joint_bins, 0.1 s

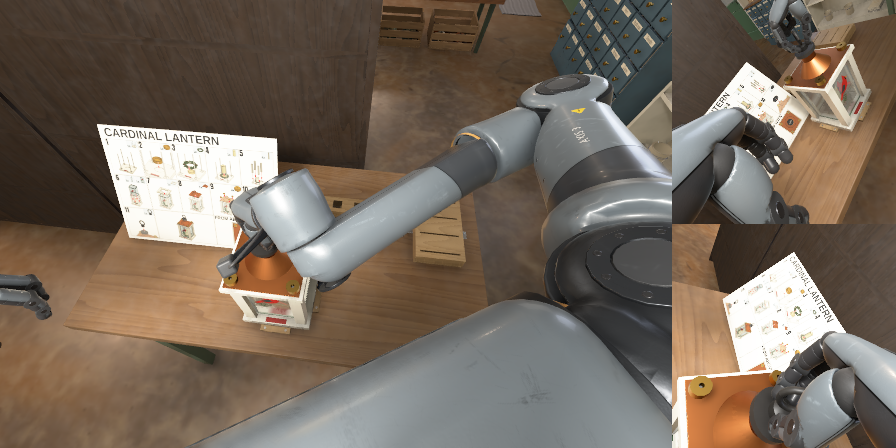R joints 59 56 -84 142 24 -80 90, 414 -12 1126, 1 1 -100, 96 27 1, 14, tips 14 32 123, 25 61 124, 6 64 125, -14 43 56. L joints 94 124 -121 120 -47 46 104, 385 330 1167, -1 1 -100, -50 87 1, 45, tips 17 -16 123, 26 -77 125, 6 -77 125, -13 -40 66. Torso joints 853. Base. Head -23 57. Camera 114 -26 1594, 50 -21 -84, -39 -92 0

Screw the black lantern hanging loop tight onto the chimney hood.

127 122 129 127 129 115 139 0 128 128 128 128 128 128 128 128 128 128 128 128 128 128 128 129 127 128 129 118 128 128 128 128 128 128 128 128 128 128 128 128 128 128 128 128 128 128
